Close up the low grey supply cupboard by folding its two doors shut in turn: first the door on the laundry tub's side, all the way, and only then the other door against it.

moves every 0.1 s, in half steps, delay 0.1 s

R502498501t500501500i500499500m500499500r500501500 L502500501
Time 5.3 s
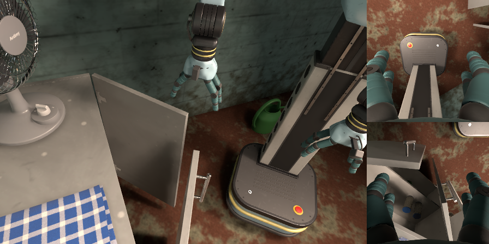C546 R517606382500600500594500466112t519434631i519566631m481566631r481434631e534538455 L615626351500600500406500534112t519566631i519434631m481434631r481566631e684580383

R506502494499500502500t500512500i500488500m500488500r500512500
R512508481500500506500
R529518455500498515500t500511499i500489499m500489499r500511499
R545528426499496523500t500511499i500490499m500490499r500510499e451480430
R555538408499496529500t500512500i500489500m500489500r500511500e463518412
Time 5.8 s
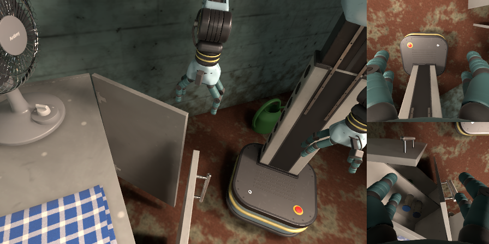C546 R520608376494600500594506466086t519450631i519552631m481552631r481448631e529537450 L615627351500600500406500534112t519566631i519434631m481434631r481566631e684580383

R558542397498494533500t500513500i500488500m500488500r500512500e495574404
R561546387495494534500t500513500i500488500m500488500r500512500
R566550378495492534500t500512500i500488500m500488500r500512500
R564554373495492536500t500512500i500488500m500488500r500512500
R560558372497492537500t500511500i500488500m500488500r500512500
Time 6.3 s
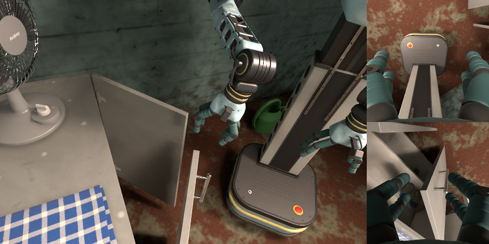C546 R531619354471596499591528470049t519469631i519534631m481534631r481466631e534556429 L615627351500600500406500534112t519566631i519434631m481434631r481566631e684580383

R553564374496492539500t500505500i500488500m500488500r500512500e582586377
R546572376496492539500t500504500i500495500m500495500r500505500e587568379
R532578382495492541500t500501500e589550381
R517582390497492543500t500507499i500491498m500491498r500509498 L501498503
R492574413497490543500t500501500i500498500m500498500r500502500
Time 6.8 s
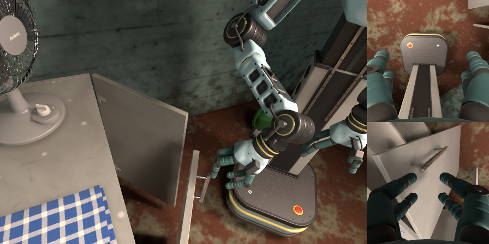C546 R537634329446584496582551473030t519477631i519524631m481524631r481476631e551570403 L615627351500600500406500534112t519566631i519434631m481434631r481566631e684580383

R467558445496490539500t500506498i500490497m500490497r500510497
R449536477497492530500t500498501i500502501m500502501r500498501
R439518499
R438506511496498507500t500497501i500504501m500504501r500496501
R434500517496498501500
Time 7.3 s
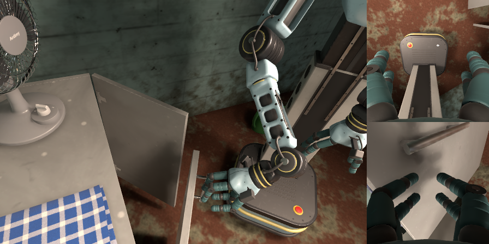C546 R527642322431572493571566475028t519478631i519522631m481522631r481478631e555570395 L615626351500600500406500534112t519566631i519434631m481434631r481566631e684580383

R427500517492496498500
R411498515490496497500
R400498512489496496500t500499500r500498501
R393498506489496496500
R399496501489496496500r500497501
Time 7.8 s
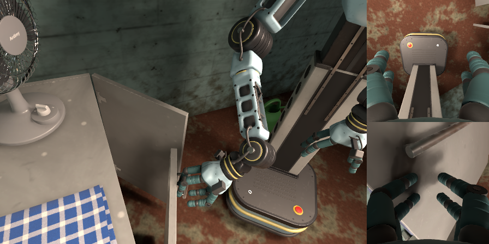C546 R509642324433573486573562473029t519477631i519523631m481523631r481478631e547567400 L615626351500600500406500534112t519566631i519434631m481434631r481566631e684580383

R413496497490496497500r500498500
R428496494492498498500r500499500
R442496492494498498500
R454498492494498498500
R462498494r500501500
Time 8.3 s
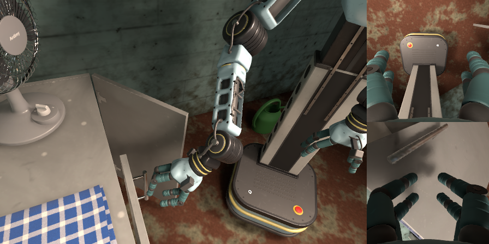C546 R494642323435573482575560471029t519477631i519523631m481523631r481477631e544564399 L615626351500600500406500534112t519566631i519434631m481434631r481566631e684580383

R468496494496498499500
R472496495
R480496496
R490498497498500499500
R498498499
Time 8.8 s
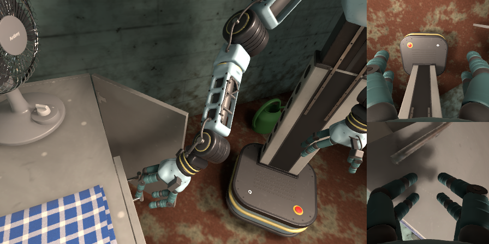C546 R488642322436574479576558471029t519477631i519523631m481523631r481477631e544562396 L615626351500600500406500534112t519566631i519434631m481434631r481566631e684580383

hold
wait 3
R503496503
hold
hold
hold
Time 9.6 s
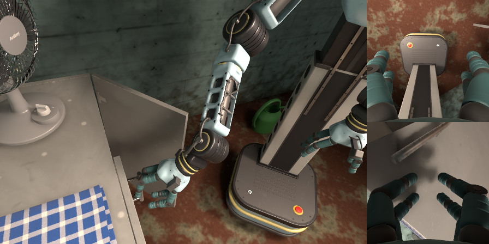C546 R488642322436574479576558471029t519477631i519523631m481523631r481477631e544562396 L615626351500600500406500534112t519566631i519434631m481434631r481566631e684580383

R505486510
R511474525498502499500
R518452550497502497500
R522432574495504496500
R528420595496504494500
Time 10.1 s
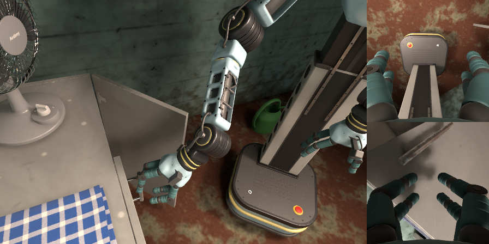C546 R489639325436574479576557470029t519477631i519523631m481523631r481477631e541562403 L615627351500600500406500534112t519566631i519434631m481434631r481566631e684580383

R532418609496504494500
R531422619494504492500
R529428625494506492500
R528436629494506492500
R527444633496506492500
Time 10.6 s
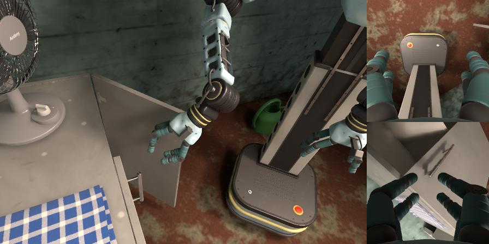C546 R494623347439576478578552465029t519477631i519523631m481523631r481477631e529550429 L615626351500600500406500534112t519566631i519434631m481434631r481566631e684580383

R525456636496506492500
R525468638495506490500
R522482641495506490500
R517494644495506490500e490352467
R510510646495508490500
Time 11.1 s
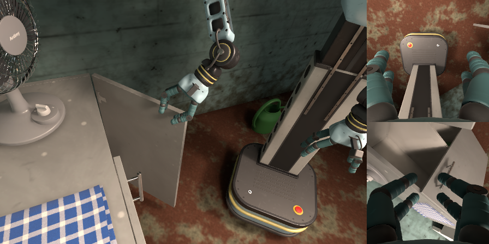C546 R499615375442578476579547460029t519477631i519523631m481523631r481477631e520515437 L615626351500600500406500534112t519566631i519434631m481434631r481566631e684580383

R503522648493508489500
R498540644494508487500
R492556636494508487500
R486576622494510487500
R480590603492510487500
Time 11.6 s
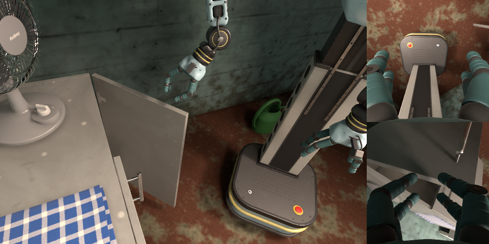C546 R499622406447581474580537453029t519477631i519523631m481523631r481477631e520504436 L615626351500600500406500534112t519566631i519434631m481434631r481566631e684580383

R472598569490510486500
R467592531490510486500
R469566486493508489500
R475534454
R477510440499504497500
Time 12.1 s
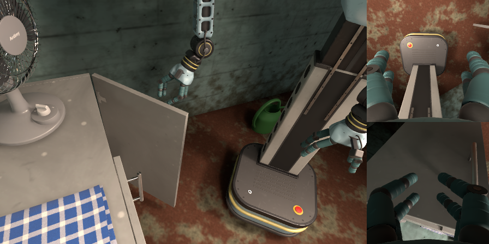C546 R494639416453583472580527446029t519477631i519523631m481523631r481477631e521517441 L615626351500600500406500534112t519566631i519434631m481434631r481566631e684580383

R478500436
R474498431497502501500
R466498422495502503500
R457498413494504504500
R448498408494504504500
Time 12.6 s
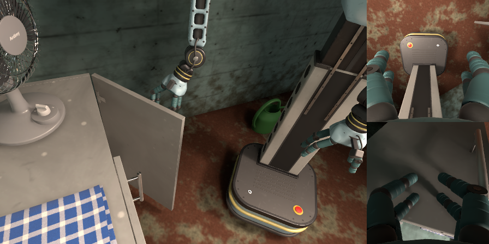C546 R487641401452583472579526444029t519477631i519523631m481522631r481477631e522524440 L615626351500600500406500534112t519566631i519434631m481434631r481566631e684580383

R441496410494504504500
R436496412494504504500
R438496423494504504500
R443496435495502503500
R451498451495502503500
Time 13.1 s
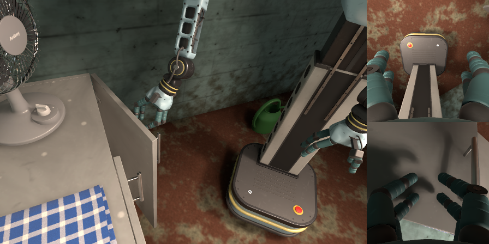C546 R474641383449581470576526440029t519477631i519523631m481522631r481477631e523533436 L615626351500600500406500534112t519566631i519434631m481434631r481566631e684580383

R458498461
R467498473497502503500
R471496478
R476496482
R480496485497502501500
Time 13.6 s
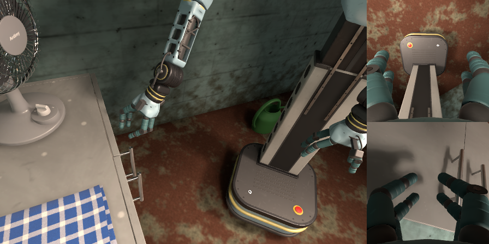C546 R466641375448580469575525439029t519477631i519523631m481522631r481477631e523538432 L615626351500600500406500534112t519566631i519434631m481434631r481566631e684580383

R489498490
R495498496
hold
hold
hold
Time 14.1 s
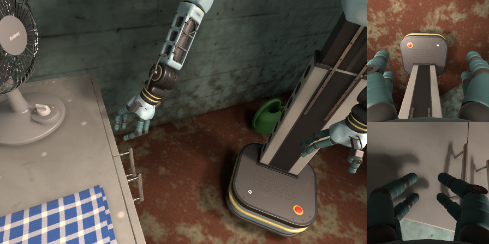C546 R463641374448579469575525438029t519477631i519523631m481522631r481477631e524539431 L615626351500600500406500534112t519566631i519434631m481434631r481566631e684580383

R517494507503498499500t500488500i500512500m500512500r500488500
R536490518504498495500t500476500i500524500m500524500r500476500
R564480535507498490500t500467500i500534500m500534500r500466500
R588470552511496485500t500469500i500533500m500533500r500467500
R602456562514496483500i500523499m500523499r500477499
R603448567514496482500t500490499
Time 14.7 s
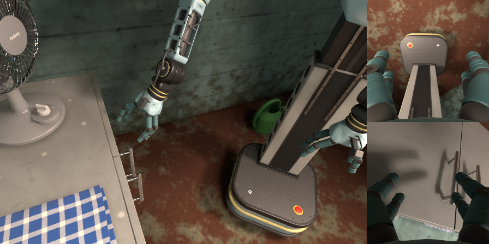C546 R474638379452583471577524441103t519439632i519558632m481558632r481442632e521528436 L615627351500600500406500534112t519566631i519434631m481434631r481566631e684580383

R586450559511496485500
R563460545508498488500t500499500m500502500
R537476529505498491500
hold
hold
